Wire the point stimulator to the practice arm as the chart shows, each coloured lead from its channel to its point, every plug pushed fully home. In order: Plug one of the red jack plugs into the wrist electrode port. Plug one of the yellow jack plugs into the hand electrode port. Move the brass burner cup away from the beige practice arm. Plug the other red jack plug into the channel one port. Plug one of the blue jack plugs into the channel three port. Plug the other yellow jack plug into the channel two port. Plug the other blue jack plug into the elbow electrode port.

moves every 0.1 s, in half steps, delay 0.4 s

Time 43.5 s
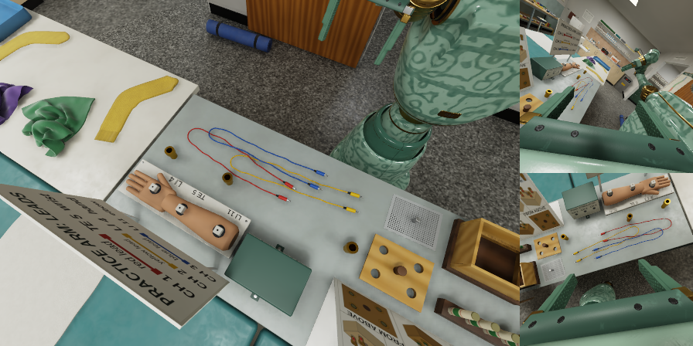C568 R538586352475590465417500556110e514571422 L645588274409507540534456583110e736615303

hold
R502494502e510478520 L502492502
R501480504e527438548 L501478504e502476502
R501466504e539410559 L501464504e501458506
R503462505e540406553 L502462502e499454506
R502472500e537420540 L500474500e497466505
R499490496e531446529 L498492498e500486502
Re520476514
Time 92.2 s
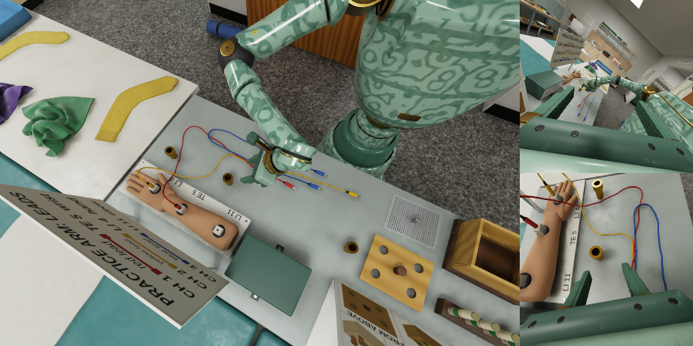C568 R481663321443581517531502595055e479607373 L609581266408507540533456584110e700605297

R528500504486506467500
R528502504486506467500
R526502503486506467500
R526500501484508466500
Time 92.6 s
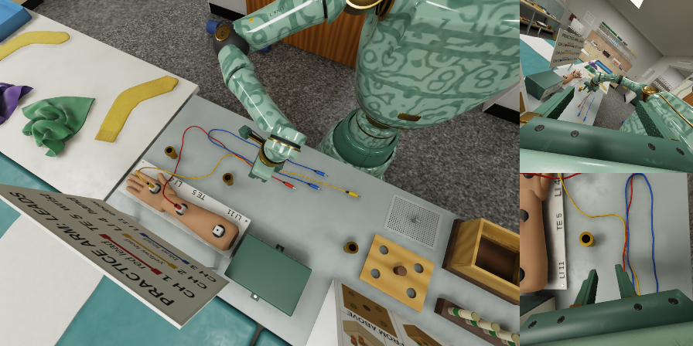C568 R487662322466594511536502593032e477603380 L609581266408507540533456584110e700605297

R526500501484508466500
R526502503484506466500
R526502503484506466500
R526500503484506466500
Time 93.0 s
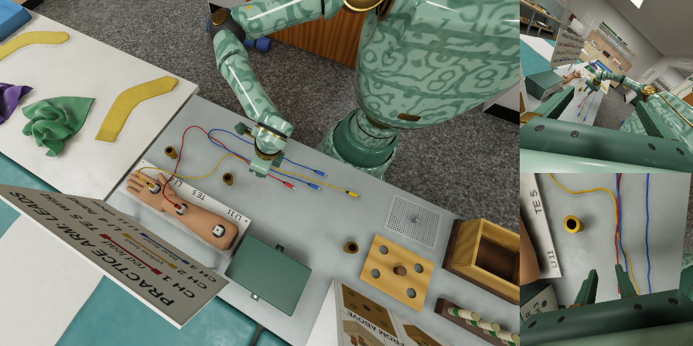C568 R493663322490599501541503591032e475599387 L609581266408507540533456584110e700605297

R526500503484506466500
R526500501484508466500
R526500501484508466500
R526500503484506466500
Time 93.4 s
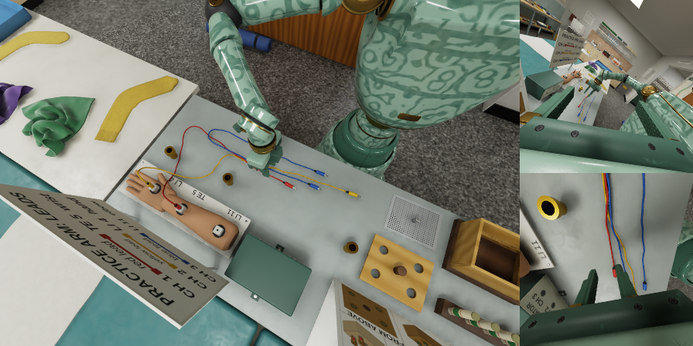C568 R498663322514598489546504589032e473594395 L609581266408507540533456584110e700605297

R524502503484506466500
R524508501484508468500
R523524498487508473500
R521540496490504480500
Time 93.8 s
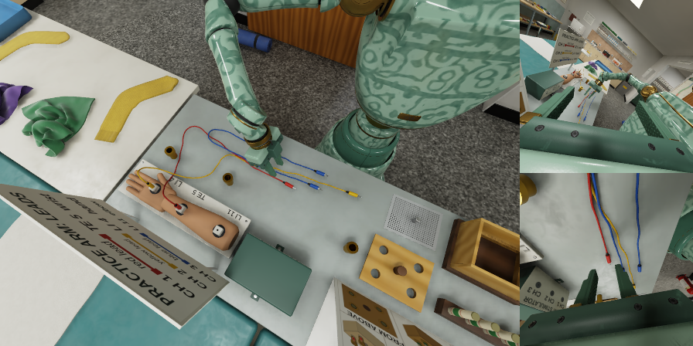C568 R504663321536590476552503586032e473587400 L609581266408507540533456584110e700605297

R517542495494502489500
R511534496
R504518499
R502506500
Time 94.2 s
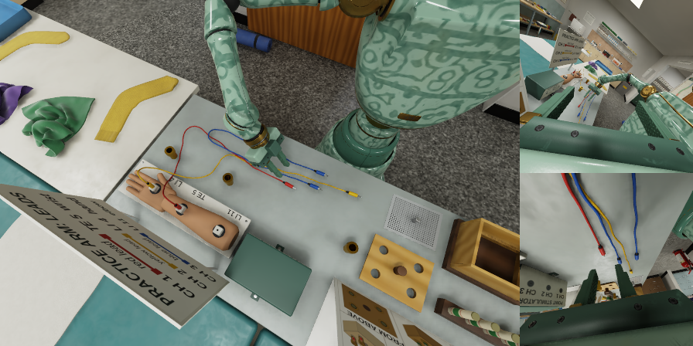C568 R509667321552578464556500583032e473586402 L609581266408507540533456584110e700605297

hold
hold
hold
R504506491500496500497
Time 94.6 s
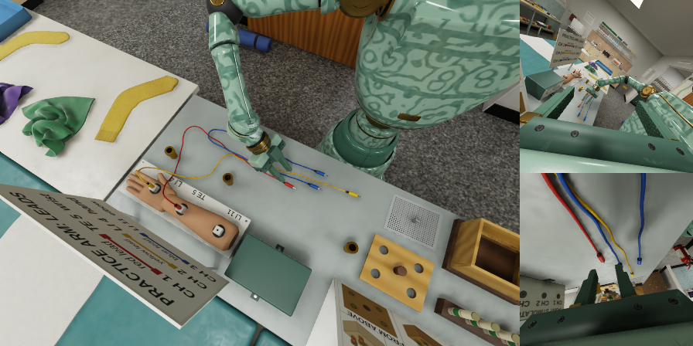C568 R511673320554575463556500583032e474593401 L609581266408507540533456584110e700605297

R508516481500494500500
R508526479500494500500
R507532483500496500500
R506534489
R505528495500498502500
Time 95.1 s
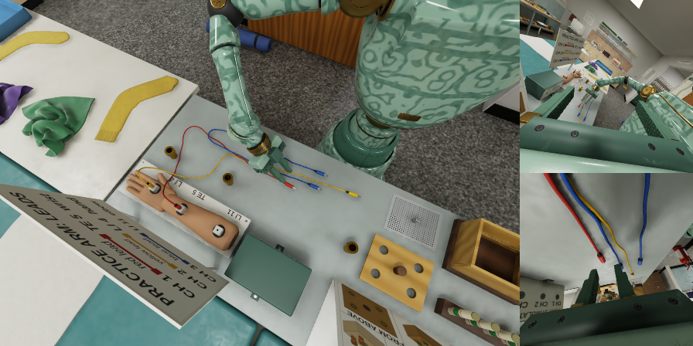C568 R511674319555575464555500584029e474594400 L609581266408507540533456584110e700605297

R502516500
hold
hold
R500498500500500500471
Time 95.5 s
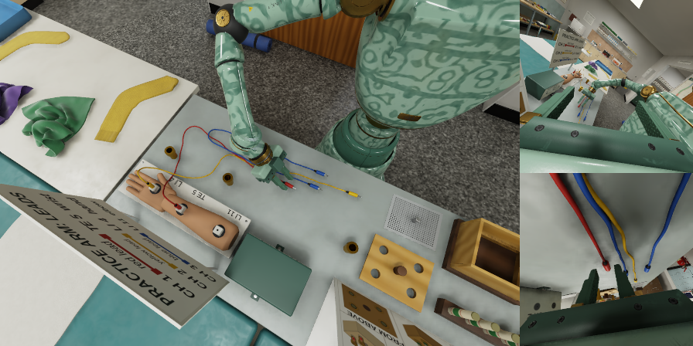C568 R513681316556575466553500585029e476603397 L609581266408507540533456584110e700605297

hold
hold
hold
hold
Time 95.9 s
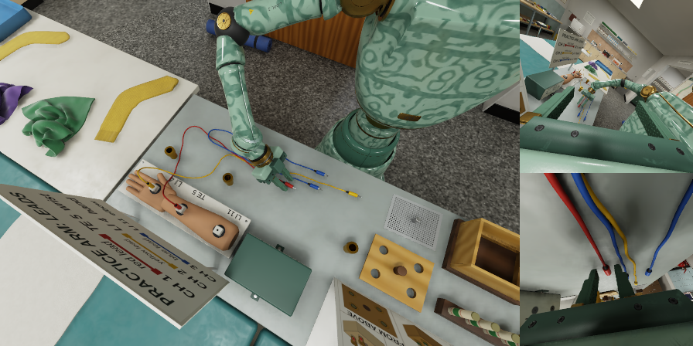C568 R513683316556576466552500585029e477605397 L609581266408507540533456584110e700605297

hold
R500486502500502500500
R500470500500504500500
R509448496500508500500
R523430488500514500500
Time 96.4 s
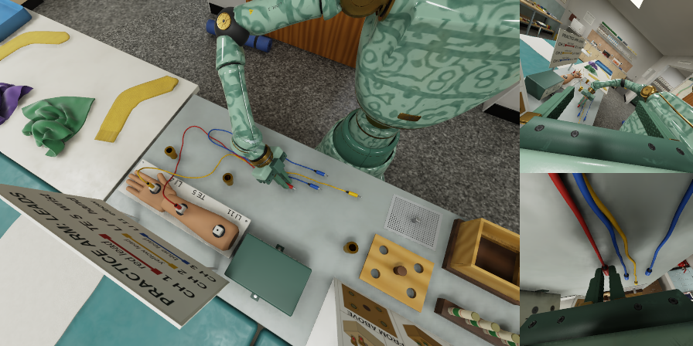C568 R513683316556576466552500585011e477605396 L609581266408507540533456584110e700605297

R537422479500522498500
R549424471500530498500
R549436469500534498500
R545446468498536498500
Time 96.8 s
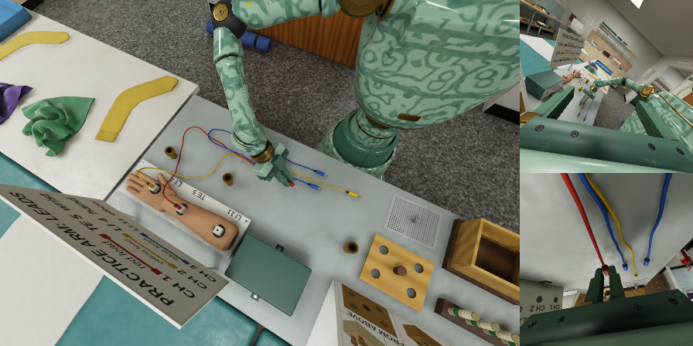C568 R514675315554576463556500583011e475600398 L609581266408507540533456584110e700605297

R537460467498536498500
R531468466500536500500
R524476464500538500500
R518482463500538498500
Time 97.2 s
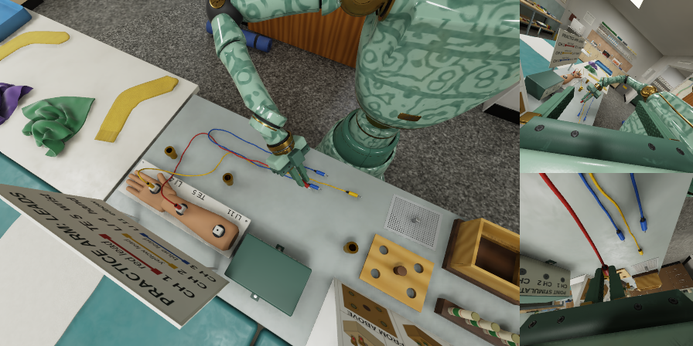C568 R523660308544576452573500568011e473594398 L609581266408507540533456584110e700605297

R514486462498538498500
R510488461498538500500
R504490462500536500500
R500492461500536500500
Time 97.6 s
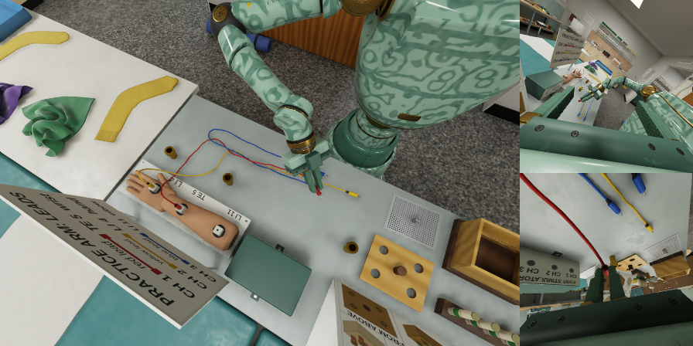C568 R530654301530576442589500546011e475600394 L609581266408507540533456584110e700605297

R496496460500538500500
R493498462500538500500
R489498461500538500500
R486498460500536500500e532530453
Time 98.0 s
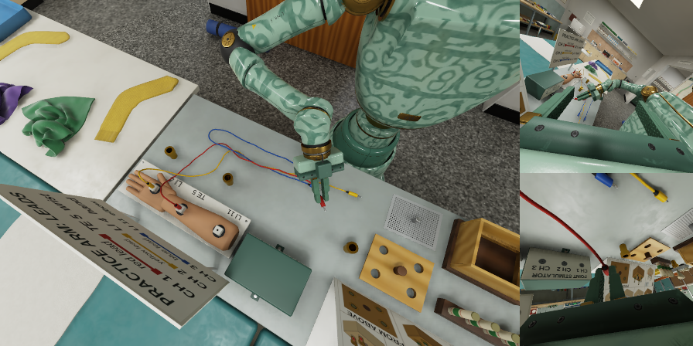C568 R531652292513575435598500520011e479611386 L609581266408507540533456584110e700605297

R484502460500536500500e532526453
R480504459500536500500
R476508456500536500500
R477514454500536500500
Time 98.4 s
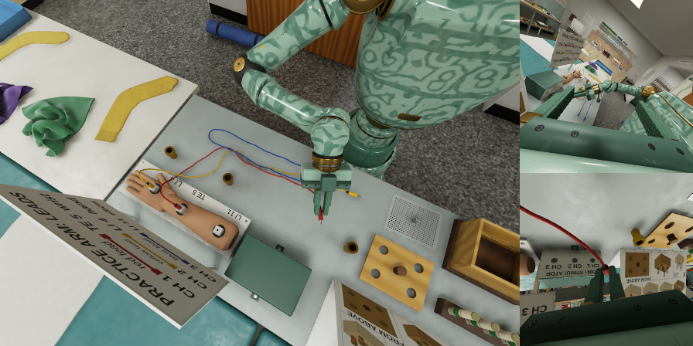C568 R529652284495575434600500493011e486621376 L609581266408507540533456584110e700605297

R478522459500532500500
R478530465500524500500
R483530474498516500500
R489528484498508500500
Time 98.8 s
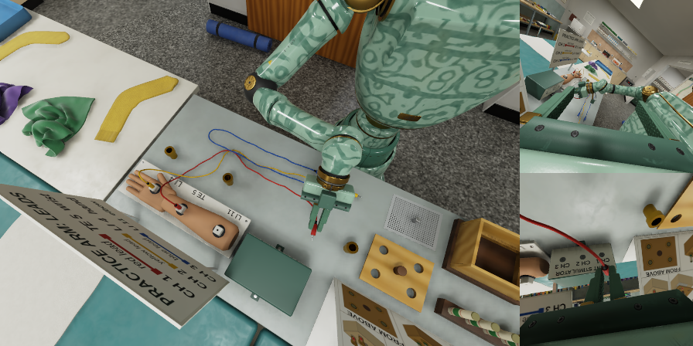C568 R525653274478575438594500466011e494627366 L609581266408507540533456584110e700605297

R495516493
hold
hold
hold
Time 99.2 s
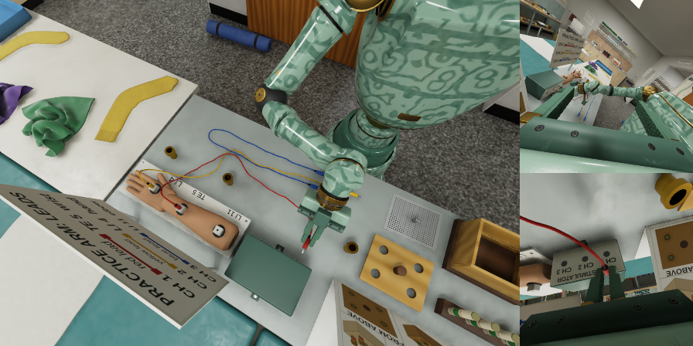C568 R521659267468575442587500451011e501630360 L609581266408507540533456584110e700605297

hold
R500514498
R499530496
R501540494500502500500
R501542494
R499538494
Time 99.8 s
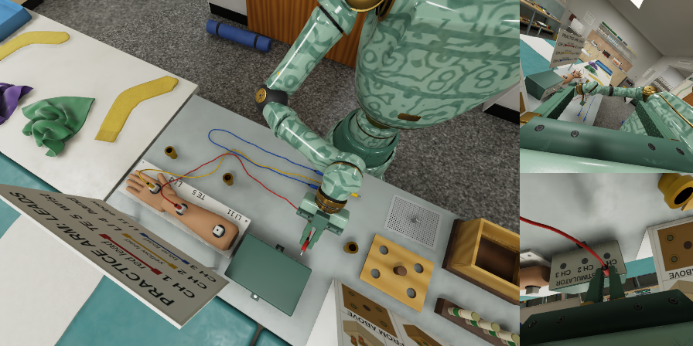C568 R520660267468575442587500451011e501631360 L609581266408507540533456584110e700605297

R499532494e501500496
R499522496
R497510495
R495502493500500498500
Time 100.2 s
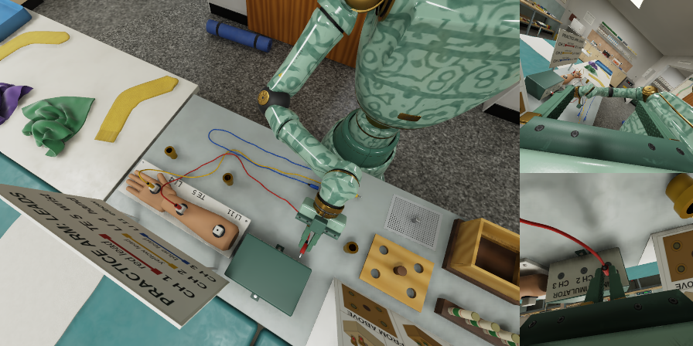C568 R520670265467575442587500450011e504633360 L609581266408507540533456584110e700605297

R494500489
R494500489
R494498489
hold
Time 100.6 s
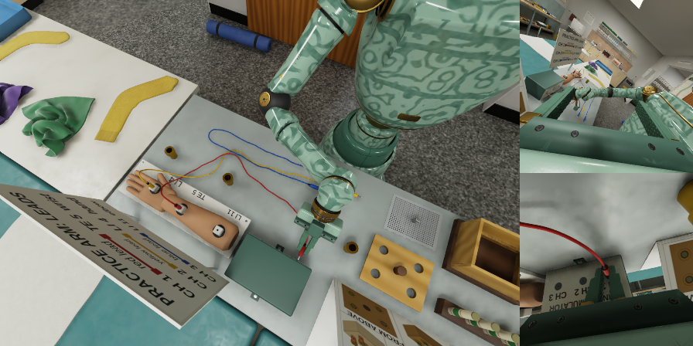C568 R520674264467575442587500450011e504633359 L609581266408507540533456584110e700606296

hold
hold
hold
R495498493
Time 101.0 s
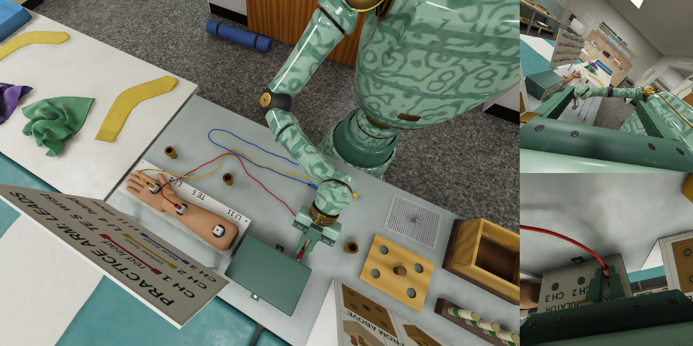C568 R518674262467575443587500450011e504632358 L609581266408507540533456584110e700606296

R493498486
R489498482500500502500
R488498479
R487498481
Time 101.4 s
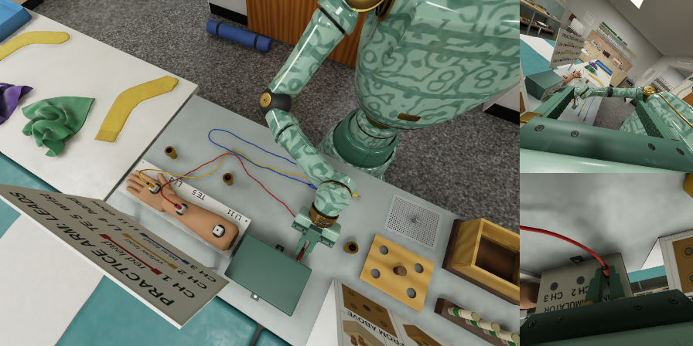C568 R518674262467575443587500450011e504632358 L609581266408507540533456584110e700606296

hold
hold
R496500497
R501500504
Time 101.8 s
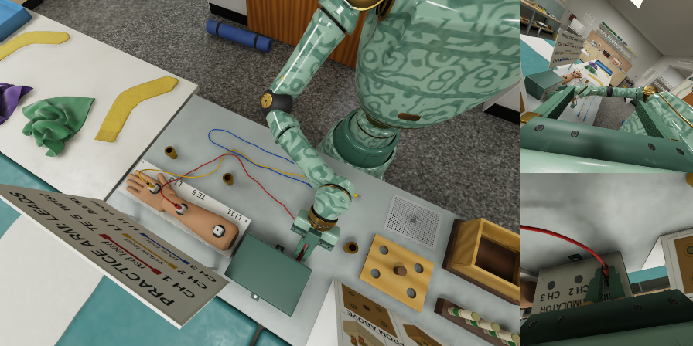C568 R517674260467576444587500450011e505631356 L609581266408507540533456584110e700606296

hold
R503500505
hold
hold
R501498504500500498521
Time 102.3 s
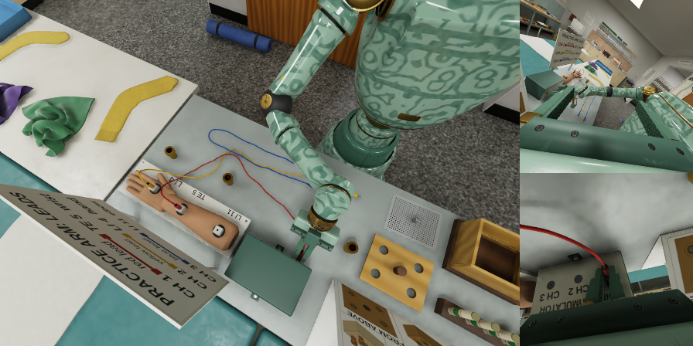C568 R517674260467575443587500450011e505632356 L609581266408507540533456584110e700606296

hold
hold
hold
hold
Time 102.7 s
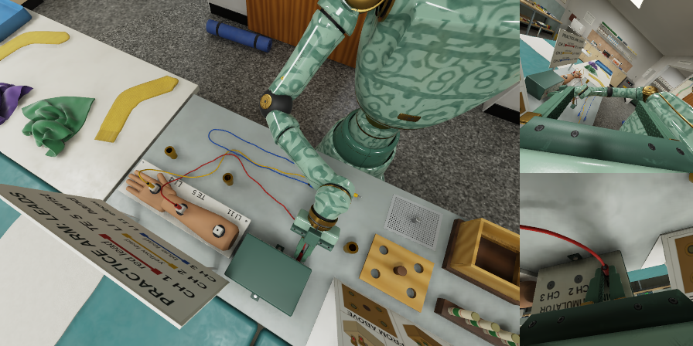C568 R517674260467575442587500450013e505632356 L609581266408507540533456584110e700606296

hold
R504488509
R509474518
R514456529500496502500
R519446538500490500500
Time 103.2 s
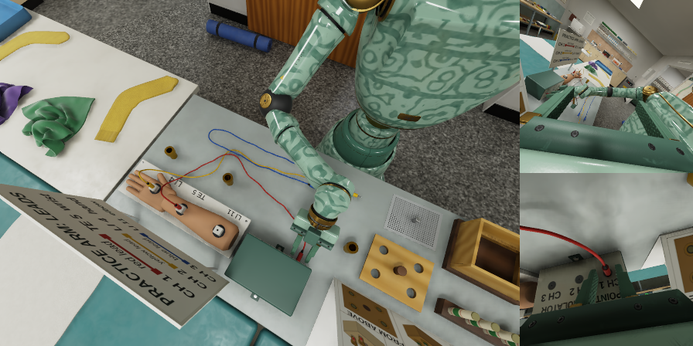C568 R517674260467575443587500450032e504632357 L609581266408507540533456584110e700606296

R516454542502480500500e462480529
R512468541502470500500
R509480538500464500500
R507488536500462500500
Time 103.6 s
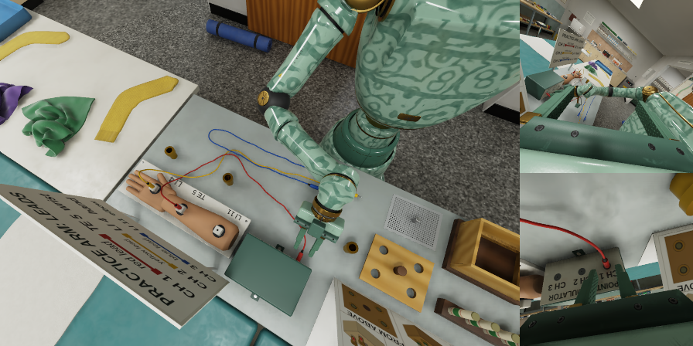C568 R520667265468575441588500452032e503632359 L609581266408507540533456584110e700606296

R507494536500462502500
R509496538500462500500
R508496540500462500500
R508496542500462500500
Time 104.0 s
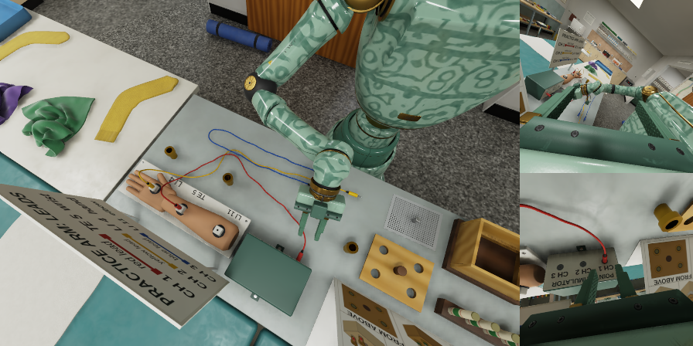C568 R522660273482575436596500473032e494627366 L609581266408507540533456584110e700605297

R508498542500462500500
R508498542500462500500
R507500544502462500500
R505500544502464500500
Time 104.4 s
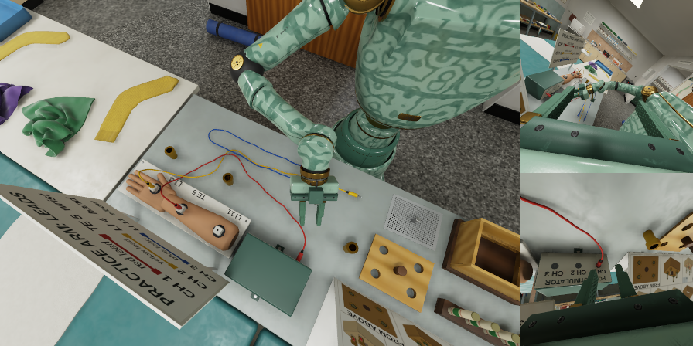C568 R524660281500575434600500501032e485619376 L609581266408507540533456584110e700606297

R506500542500464500500
R507502544500462500500
R507502544500462500500
R505502544500464500500
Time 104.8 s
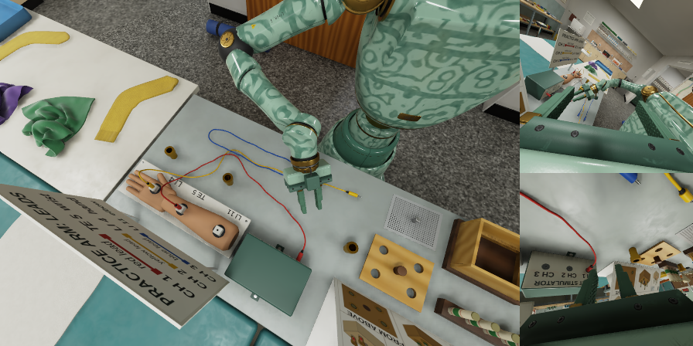C568 R526659290518576437596500528032e479610385 L609581266408507540533456584110e700606297

R505504546500464500500
R505504546500462500500
R505506544500462500500
R503510546500462500500
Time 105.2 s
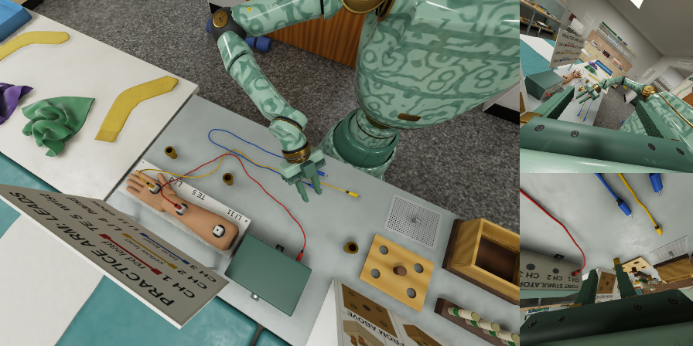C568 R527660299534576444585501553032e475601391 L609581266408507540533456584110e700606297

R503518546502462500500
R505526544500464500500
R511542535500472500500
R514556521500480500500
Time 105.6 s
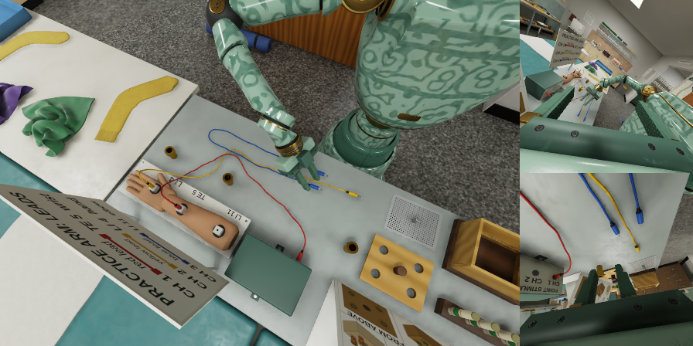C568 R528661309548575456567500574032e473595394 L609581266408507540533456584110e700605297

R511552508500488500500
R508538500
R504520499
hold
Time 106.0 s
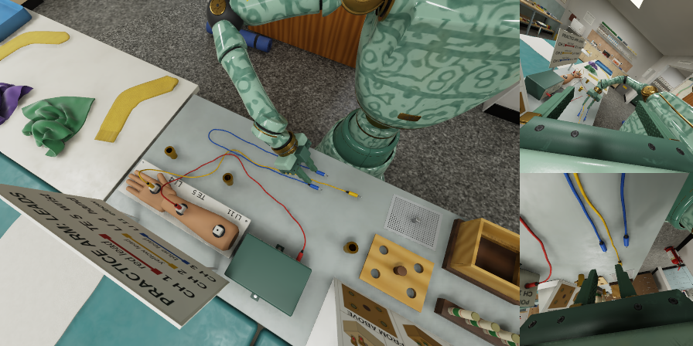C568 R530668317557575468548500587032e474595395 L609581266408507540533456584110e700605297

hold
hold
hold
R504504491500500500492
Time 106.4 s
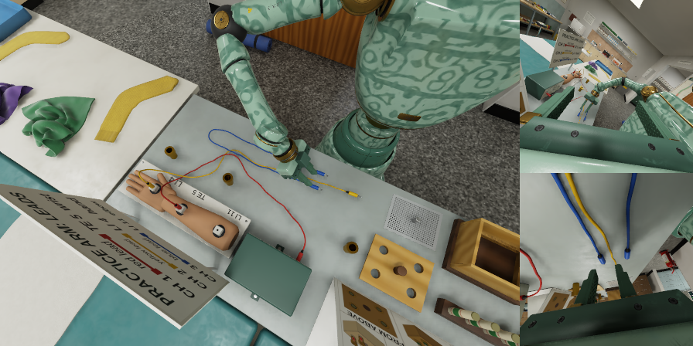C568 R531675317559575470545500589032e475601393 L609581266408507540533456584110e700605296

R507512483
R510522482
R509528486
R506530491
R503526496
R502516500
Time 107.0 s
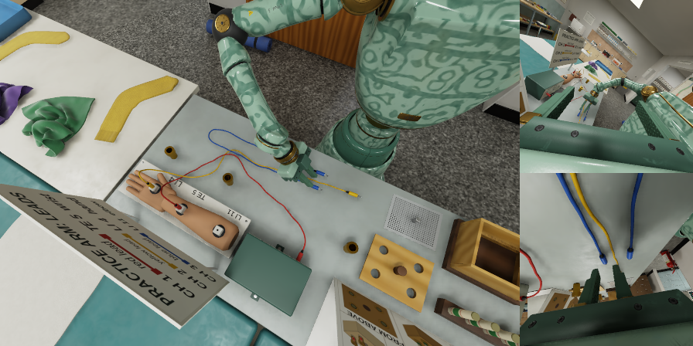C568 R532676315559575470545500589024e476604392 L609581266408507540533456584110e700605297

hold
hold
R500498500500498500476
hold
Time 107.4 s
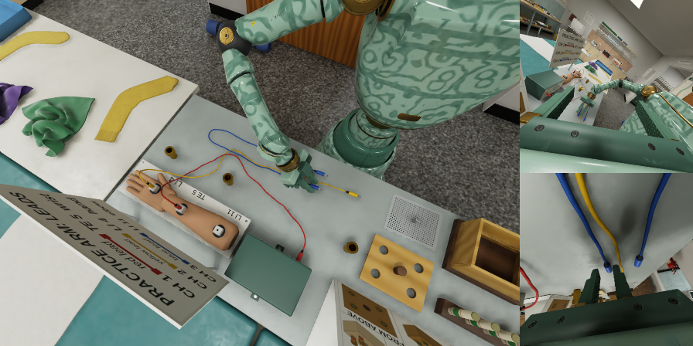C568 R533683313559575471545499589024e478609389 L609581266408507540533456584110e700605296

hold
hold
hold
hold
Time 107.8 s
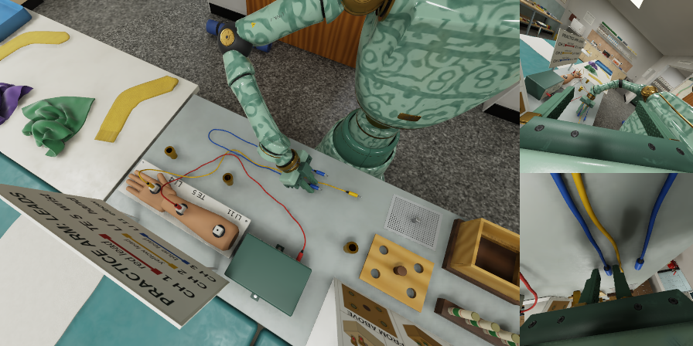C568 R533683313559575471545500589011e478609389 L609581266408507540533456584110e700605297

R498484502500502500500
R496468501
R495444503500506500500
R499426506500512500500
R501410506500518500500
R504406501500524498500
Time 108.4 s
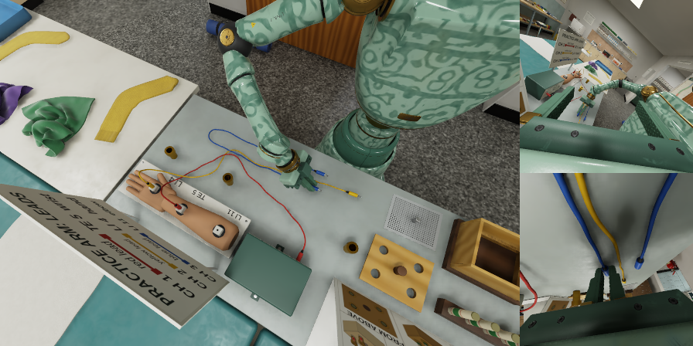C568 R533682313559575471545499589011e478608389 L609581266408507540533456584110e700606297

R504416493500530498500
R503432484498534498500
R498450477500536498500
R493464474500536498500
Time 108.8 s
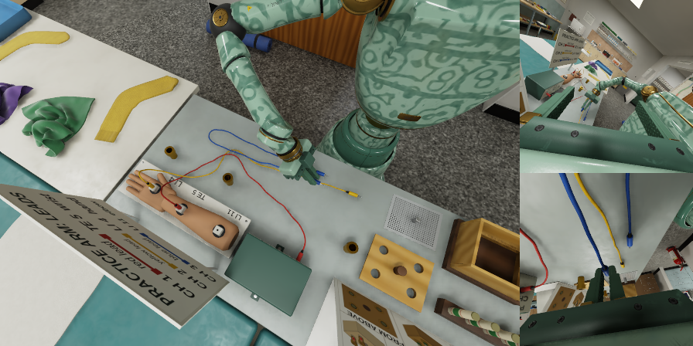C568 R532667314555576465553500585011e474598393 L609581266408507540533456584110e700606297

R489476473500536500500
R483484472500536500500
R479490471498538500500
R477494471498538500500
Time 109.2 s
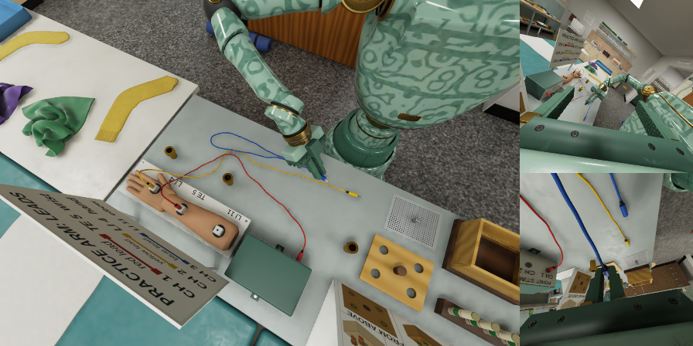C568 R532652310546575453572500569011e473591396 L609581266408507540533456584110e700606297

R475498471500538498500
R474500468500538498500
R469502469498536500500
R465504471498536500500e506520479
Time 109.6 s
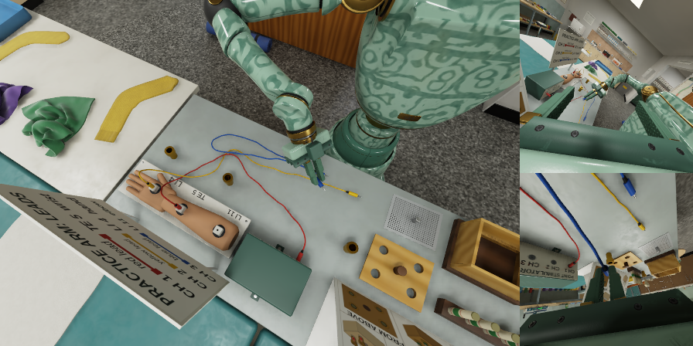C568 R529648304531575442588500548011e473592395 L609581266408507540533456584110e700605297

R463508470500536500500
R463508470500538500500
R461510470500538500500
R459512471500536500500
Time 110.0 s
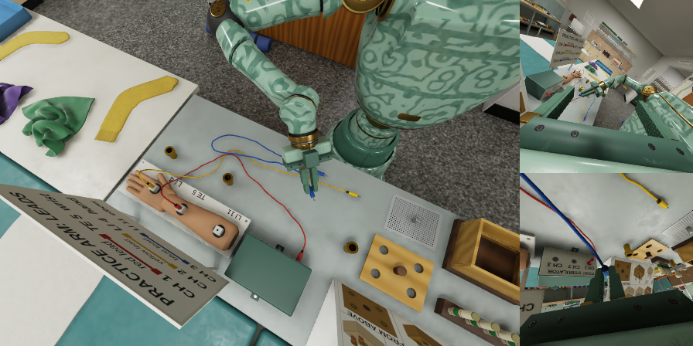C568 R523648298515575435598500522011e474597392 L609581266408507540533456584110e700605296

R455512472500536500500
R453512472500536500500
R451516472500538500500
R448522473500536500500
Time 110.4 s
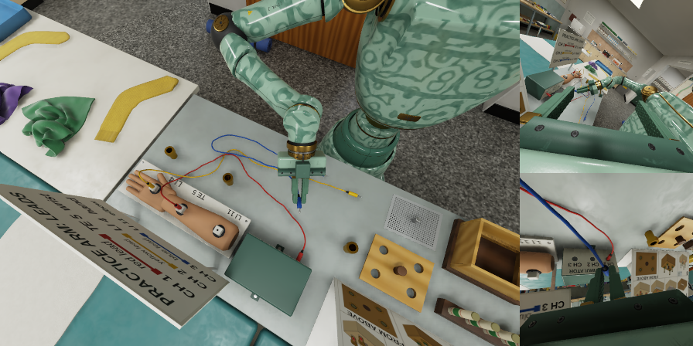C568 R515650291497574433600500494011e476603387 L609581266408507540533456584110e700606296

R454530476500530502500
R462534478500524502500
R473534484500514500500
R484528489500508500500
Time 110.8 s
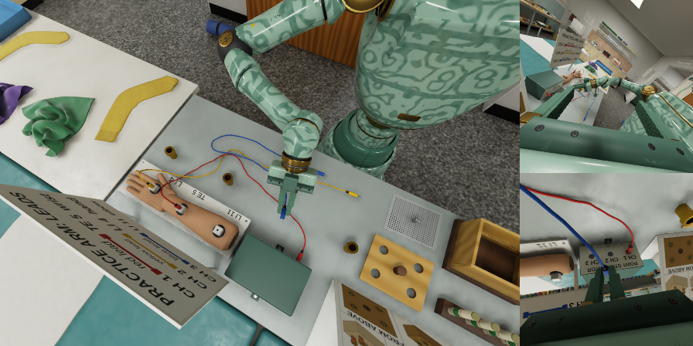C568 R505654285479574437595499468011e479609381 L609581266408507540533456584110e700606296

R493516494
R498504500
hold
hold
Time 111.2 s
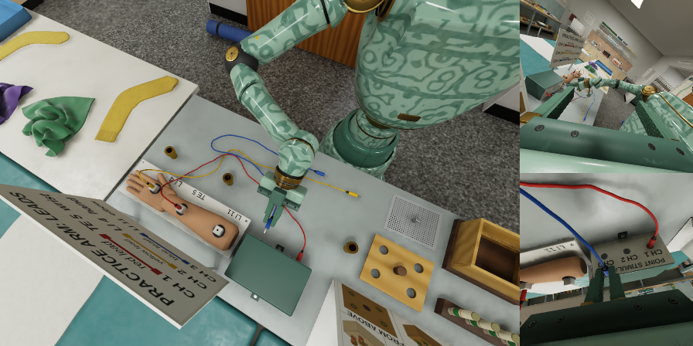C568 R496660281467574441587500451011e482615377 L609581266408507540533456584110e700606296

hold
R500510500
R498524498
R498532498
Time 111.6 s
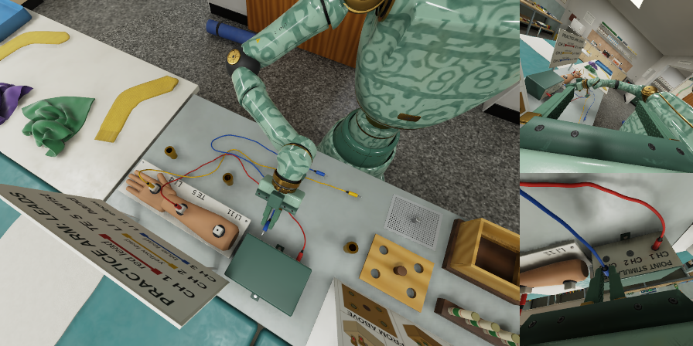C568 R495663280466574442587500450011e483616377 L609581266408507540533456584110e700606296

R498534498
R498532498500502500500
R498526498
R496516497
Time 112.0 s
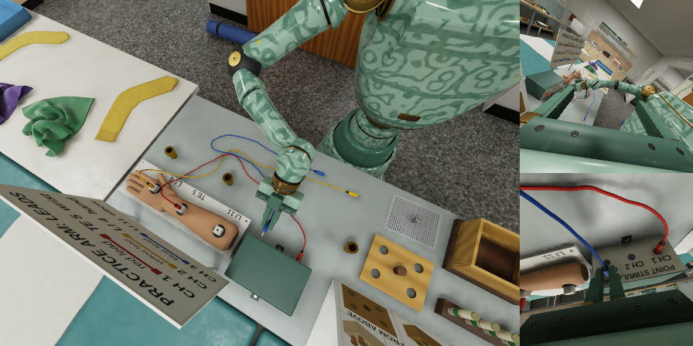C568 R495666280466574442587500450011e483617377 L609581266408507540533456584110e700606296

R497508495
R495502493e500494492
R494500491
R494498489
